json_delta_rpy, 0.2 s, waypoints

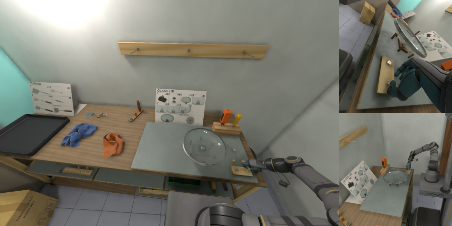R 347 -268 51, 2 3 -100, 50 87 3, 6, tips 14 26 90, 15 53 91, 5 36 62. Base. Camera 22 166 746, 74 8 -67, 11 -99 0

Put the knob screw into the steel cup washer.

{"arm": {"position": {"x": -0.5, "y": -0.2, "z": -13.2}, "rotation": {"roll": 0.0, "pitch": 0.0, "yaw": -0.5}, "thumb": {"thumb_x": 0.1, "thumb_y": 0.6, "thumb_z": 0.0}, "index": {"index_x": -0.5, "index_y": -0.1, "index_z": -0.1}, "middle": {"middle_x": 0.0, "middle_y": 0.1, "middle_z": -0.4}}}
